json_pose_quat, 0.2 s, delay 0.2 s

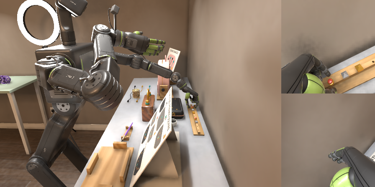R 412 -20 508, 45 89 -2, 82 -43 -38, 96, tips 15 -12 123, 21 106 124, 4 106 125, -13 107 122, -28 104 102. L 644 323 33, 1 -26 -97, -100 0 -1, 16, tips 15 -25 125, 15 -69 125, 7 -43 74, -10 -40 66, -21 -39 60. Base. Camera 476 -870 577, -14 93 -35, 99 13 -5
{"right": {"position": [0.412, -0.020, 0.508], "rotation": [0.476, -0.669, -0.247, -0.516], "gripper": 0.096, "thumb": [0.015, -0.012, 0.123], "index": [0.021, 0.106, 0.124], "middle": [0.004, 0.106, 0.125], "ring": [-0.013, 0.107, 0.122], "little": [-0.028, 0.104, 0.102]}, "left": {"position": [0.644, 0.323, 0.033], "rotation": [0.089, 0.702, -0.700, 0.095], "gripper": 0.016, "thumb": [0.015, -0.025, 0.125], "index": [0.015, -0.069, 0.125], "middle": [0.007, -0.043, 0.074], "ring": [-0.010, -0.040, 0.066], "little": [-0.021, -0.039, 0.060]}, "base": [0.000, 0.000, 0.000]}

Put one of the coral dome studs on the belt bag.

{"left": {"rotation": [0.089, 0.703, -0.699, 0.096], "gripper": 0.014, "thumb": [0.015, -0.028, 0.125], "index": [0.015, -0.066, 0.125], "middle": [0.006, -0.043, 0.074]}}
